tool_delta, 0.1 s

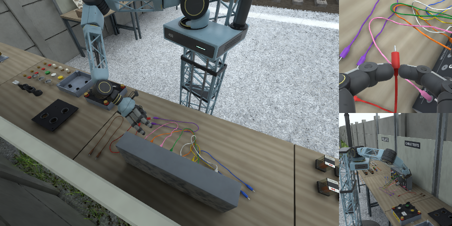R -160 708 528, 68 72 -13, 14 -31 -94, 6, tips 0 -15 158, 30 95 176, 0 14 161, -30 95 176. Camera 855, -2 78 62, 100 3 0

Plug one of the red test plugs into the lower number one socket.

R529523519485494511494t500517488i500500500m500474483r500500500
